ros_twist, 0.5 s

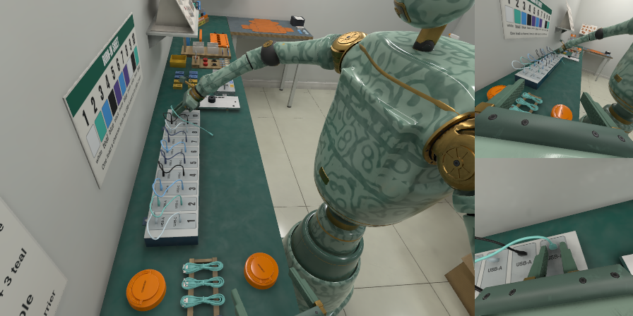R 608 -547 66, 72 -3 -69, -5 -100 -2, 24. L 408 312 227, 22 -95 -21, -97 -23 -1, 110. Base. Camera 532 495 717, -17 -73 -66, -99 15 9

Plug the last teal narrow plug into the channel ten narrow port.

right_twist: {linear: {x: -0.039, y: 0.005, z: 0.069}, angular: {x: 0.00, y: 0.00, z: 0.00}}
right_gripper: {position: 0.023}
left_twist: {linear: {x: 0.000, y: 0.000, z: 0.000}, angular: {x: 0.00, y: 0.00, z: 0.00}}
left_gripper: {position: 0.110}
cmd_vel: {linear: {x: 0.000, y: 0.000}, angular: {z: 0.000}}
